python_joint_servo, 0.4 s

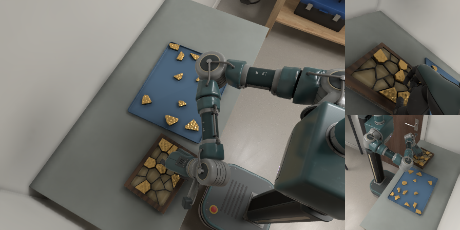R joints 74 2 -99 117 38 -108 117, 367 144 905, 1 0 -100, 100 -10 1, 18, tips 17 23 107, 17 70 108, 6 43 69, -10 42 60, -22 40 54. Torso joints 710. Base. Camera 299 309 1759, 19 -38 -91, -89 -45 0
arm.servo_j([1.283, 0.030, -1.731, 2.043, 0.666, -1.889, 2.049])
arm.gripper.move(0.018)
arm.move_thumb(0.017, 0.023, 0.107)
arm.move_index(0.017, 0.070, 0.108)
arm.move_middle(0.006, 0.043, 0.069)
arm.move_ring(-0.010, 0.042, 0.060)
arm.move_little(-0.022, 0.040, 0.054)
torso.move(0.710)
base.move(0.000, 0.000, 0.000)

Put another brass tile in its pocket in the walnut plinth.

arm.servo_j([1.344, 0.375, -1.760, 2.217, 0.633, -1.714, 1.911])
arm.gripper.move(0.023)
arm.move_thumb(0.016, 0.020, 0.106)
arm.move_index(0.016, 0.074, 0.107)
arm.move_middle(0.006, 0.043, 0.074)
arm.move_ring(-0.010, 0.041, 0.065)
arm.move_little(-0.022, 0.040, 0.058)
